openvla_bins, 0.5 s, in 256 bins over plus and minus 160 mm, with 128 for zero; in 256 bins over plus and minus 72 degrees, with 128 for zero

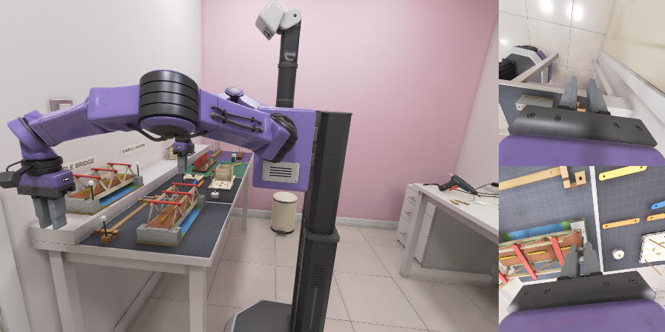R -288 16 1029, -7 97 24, 10 -23 97, 13. L -457 130 555, -5 97 25, -99 -7 8, 21. Base. Camera 449, 5 -97 -25

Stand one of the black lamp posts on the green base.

181 141 119 128 128 130 0 128 128 128 128 128 128 57 128 128 128
